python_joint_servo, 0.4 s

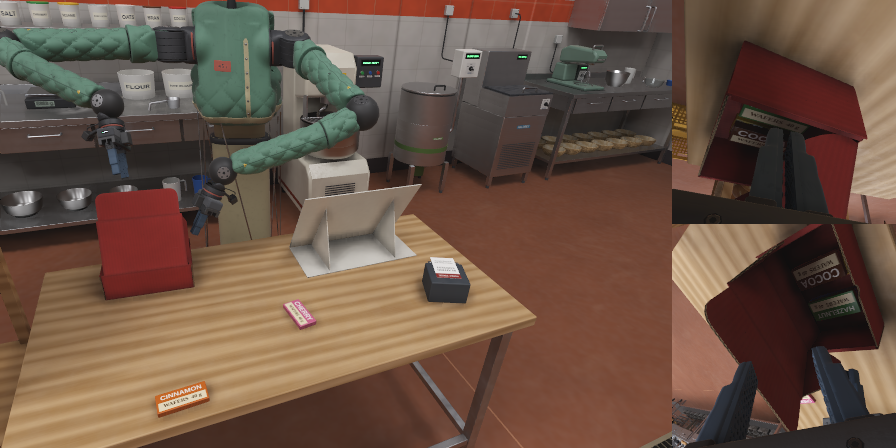R joints 95 70 -108 125 55 -53 -18, 720 -325 322, 56 16 -81, -83 12 -54, 45. L joints 76 24 -103 99 59 -44 19, 756 -127 138, 26 -45 -85, 91 40 7, 5. Torso joints 850. Base. Camera 1998 67 841, -86 18 -48, 17 98 6
right.servo_j([1.652, 1.221, -1.884, 2.190, 0.958, -0.919, -0.307])
right.gripper.move(0.045)
left.servo_j([1.333, 0.420, -1.805, 1.729, 1.035, -0.770, 0.329])
left.gripper.move(0.005)
torso.move(0.850)
base.move(0.000, 0.000, 0.000)

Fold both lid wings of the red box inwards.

right.servo_j([1.691, 1.122, -1.914, 2.109, 1.031, -0.993, -0.509])
right.gripper.move(0.051)
left.servo_j([1.320, 0.370, -1.757, 1.574, 1.361, -0.837, -0.124])
left.gripper.move(0.000)
